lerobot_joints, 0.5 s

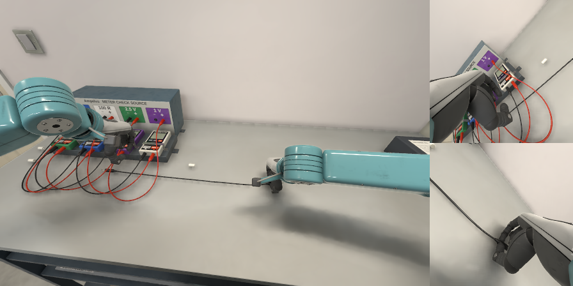R joints 101 37 -101 115 47 -78 83, 540 -137 -3, 0 -8 -100, 100 1 0, 0, tips 17 36 105, 20 56 107, 6 44 65. L joints 90 65 -64 126 61 -88 54, 509 289 114, 1 9 -100, -100 0 -1, 10, tips 17 -29 107, 18 -65 108, 6 -44 74. Torso joints 216. Base. Head 6 38. Camera 193 9 422, 79 8 -61, 10 -100 0
{"right_j1.pos": 100.9, "right_j2.pos": 37.1, "right_j3.pos": -100.6, "right_j4.pos": 114.8, "right_j5.pos": 46.5, "right_j6.pos": -78.4, "right_j7.pos": 83.1, "right_grip.pos": 0, "right_thumb_x.pos": 17.3, "right_thumb_y.pos": 36.0, "right_thumb_z.pos": 105.0, "right_index_x.pos": 19.8, "right_index_y.pos": 55.6, "right_index_z.pos": 107.4, "right_middle_x.pos": 6.5, "right_middle_y.pos": 43.7, "right_middle_z.pos": 64.7, "left_j1.pos": 90.1, "left_j2.pos": 65.5, "left_j3.pos": -64.2, "left_j4.pos": 125.6, "left_j5.pos": 60.7, "left_j6.pos": -88.2, "left_j7.pos": 53.9, "left_grip.pos": 10, "left_thumb_x.pos": 17.4, "left_thumb_y.pos": -29.3, "left_thumb_z.pos": 106.6, "left_index_x.pos": 17.7, "left_index_y.pos": -64.8, "left_index_z.pos": 108.2, "left_middle_x.pos": 6.4, "left_middle_y.pos": -43.6, "left_middle_z.pos": 74.2, "t1.pos": 216.1, "forward.pos": 0.0, "left.pos": 0.0, "turn_left.pos": 0.0, "pan.pos": 5.7, "tilt.pos": 37.7}

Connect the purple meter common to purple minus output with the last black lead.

{"right_j1.pos": 105.6, "right_j2.pos": 52.0, "right_j3.pos": -101.2, "right_j4.pos": 122.8, "right_j5.pos": 49.7, "right_j6.pos": -75.4, "right_j7.pos": 76.4, "right_grip.pos": 0, "right_thumb_x.pos": 19.3, "right_thumb_y.pos": 47.8, "right_thumb_z.pos": 98.8, "right_index_x.pos": 20.9, "right_index_y.pos": 43.2, "right_index_z.pos": 99.5, "right_middle_x.pos": 6.5, "right_middle_y.pos": 44.2, "right_middle_z.pos": 63.9, "left_j1.pos": 88.8, "left_j2.pos": 60.4, "left_j3.pos": -66.3, "left_j4.pos": 124.7, "left_j5.pos": 57.0, "left_j6.pos": -88.2, "left_j7.pos": 56.3, "left_grip.pos": 10, "left_thumb_x.pos": 17.2, "left_thumb_y.pos": -28.8, "left_thumb_z.pos": 106.3, "left_index_x.pos": 17.6, "left_index_y.pos": -64.7, "left_index_z.pos": 107.9, "left_middle_x.pos": 6.4, "left_middle_y.pos": -43.3, "left_middle_z.pos": 73.8, "t1.pos": 215.9, "forward.pos": 0.0, "left.pos": 0.1, "turn_left.pos": 0.0, "pan.pos": 5.7, "tilt.pos": 37.7}
